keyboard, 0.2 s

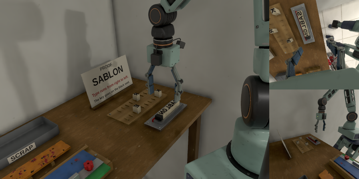R 77 399 723, 0 100 0, 77 0 -63, 100. Base. Camera 1400, -3 46 89, 100 7 0

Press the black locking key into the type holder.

esc
